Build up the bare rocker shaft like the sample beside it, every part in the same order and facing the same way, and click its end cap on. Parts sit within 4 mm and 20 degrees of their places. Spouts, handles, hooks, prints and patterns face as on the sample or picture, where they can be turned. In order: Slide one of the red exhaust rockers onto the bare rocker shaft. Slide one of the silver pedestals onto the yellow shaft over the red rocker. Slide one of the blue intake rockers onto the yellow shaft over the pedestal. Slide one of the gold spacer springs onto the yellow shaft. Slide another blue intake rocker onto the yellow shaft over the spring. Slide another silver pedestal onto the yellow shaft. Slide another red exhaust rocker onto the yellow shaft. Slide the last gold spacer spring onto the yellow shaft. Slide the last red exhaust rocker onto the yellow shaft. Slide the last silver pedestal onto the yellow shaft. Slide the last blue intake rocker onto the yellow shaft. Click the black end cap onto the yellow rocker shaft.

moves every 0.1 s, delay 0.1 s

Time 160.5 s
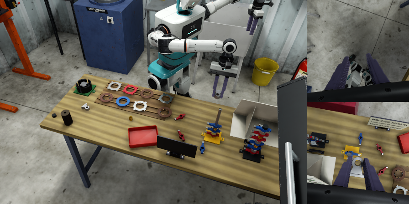C544 R585714484493597475404500529029e517660519 L670713651500600500515500401046e650674718

R496523499
R498527500500501500500
R498522500
R499513500
R500505500
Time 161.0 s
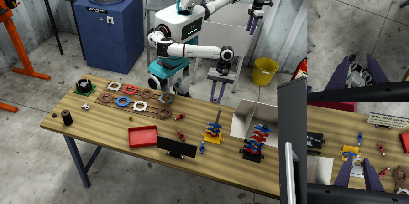C544 R583726483492597475405500530029e515665517 L670713651500600500515500401046e650674718

hold
hold
R506502496
R513504491500499500500
R516504489
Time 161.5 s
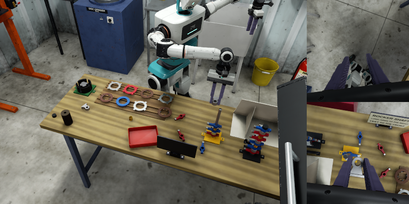C544 R585727482492597476405500530029e519666517 L670713651500600500515500401046e650674718

R516504490
R512505493
R507506495499499499500
R503507498
R500507500
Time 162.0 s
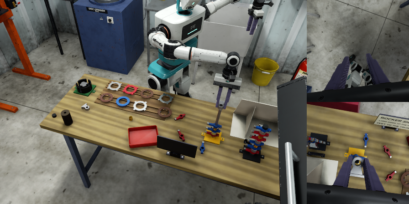C544 R592731478493597475404500529029e525668518 L670713651500600500515500401046e650674718

R500509500
R500514500
R500521500
R499527500
R500535500
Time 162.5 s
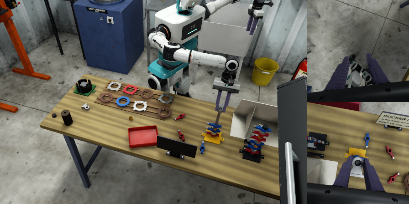C544 R592740478493597475404500529029e524672517 L670713651500600500515500401046e650674718

R500542500
R500543500
R500538500
R500527500
R500517501e503504500
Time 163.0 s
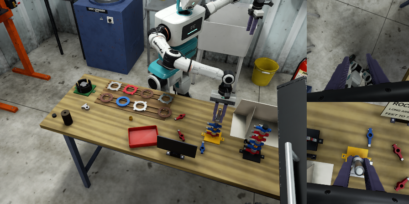C544 R591760478493597475404500529029e525681515 L670713651500600500515500401046e650674718

R500509500
R500504500500500500520
R500502500
hold
hold
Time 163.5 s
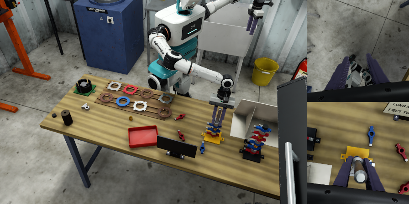C544 R591764478493597475404500529048e526682515 L670713651500600500515500401046e650674718

hold
hold
R501493502
R502485507
R505475518
R507468529501499500500
